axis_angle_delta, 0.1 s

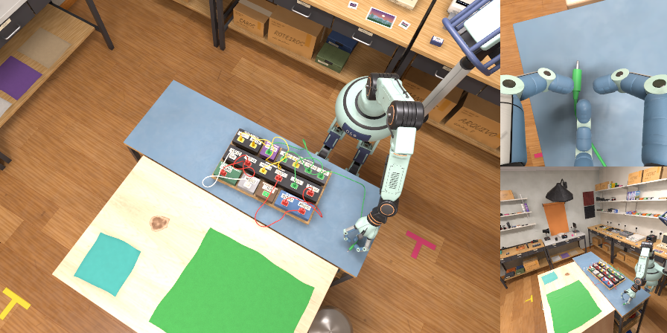R 583 208 27, 56 -10 -82, -59 -74 -31, 24, tips 0 -20 132, 17 10 132, -17 10 132. Base. Camera 1089 -24 1626, -34 -18 -92, -51 86 2

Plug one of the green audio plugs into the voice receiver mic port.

position: -0.3 0.1 1.0; rotation: -0.40 -0.11 0.91 6.6; gripper: 1.2; thumb: 0.0 0.6 -0.3; index: -0.9 -0.5 -0.5; middle: 0.8 -0.5 -0.5
